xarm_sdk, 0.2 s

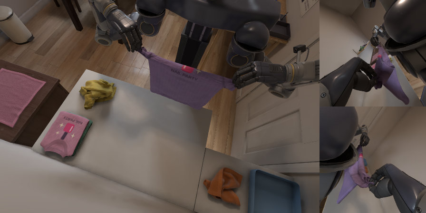R 241 -203 1159, 16 40 -90, 33 84 43, 1, tips 15 43 122, 20 59 125, 4 58 124, -12 55 122, -27 58 110. L 233 220 1166, 9 -43 -90, -17 88 -44, 1, tips 15 -40 123, 21 -57 125, 4 -57 125, -12 -51 122, -28 -53 109. Base. Camera 657 34 1615, -41 -9 -91, -37 92 7
right.set_servo_cartesian([241.0, -202.9, 1159.2, 154.5, 0.2, 158.6])
right.set_gripper_position(7)
right.move_thumb(15.1, 43.0, 121.9)
right.move_index(20.5, 59.2, 124.7)
right.move_middle(4.3, 58.4, 124.3)
right.move_ring(-12.5, 55.5, 121.9)
right.move_little(-27.2, 57.8, 109.6)
left.set_servo_cartesian([232.9, 219.9, 1165.7, -153.8, 0.6, -169.0])
left.set_gripper_position(12)
left.move_thumb(15.2, -40.4, 123.1)
left.move_index(20.7, -56.8, 125.2)
left.move_middle(3.9, -56.6, 124.8)
left.move_ring(-12.4, -51.4, 121.7)
left.move_little(-27.5, -53.3, 109.5)
base.move(0.0, 0.0, 0.0)

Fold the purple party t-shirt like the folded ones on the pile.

right.set_servo_cartesian([223.9, -202.4, 1129.5, 158.0, -0.3, 159.6])
right.set_gripper_position(5)
right.move_thumb(16.1, 46.4, 120.9)
right.move_index(20.5, 54.2, 123.7)
right.move_middle(4.3, 58.8, 123.8)
right.move_ring(-12.5, 55.4, 121.9)
left.set_servo_cartesian([213.5, 220.8, 1137.0, -156.9, 0.1, -170.0])
left.set_gripper_position(0)
left.move_thumb(16.5, -47.5, 121.0)
left.move_index(20.3, -50.9, 123.2)
left.move_middle(4.3, -54.3, 124.1)
left.move_ring(-12.1, -51.5, 121.4)
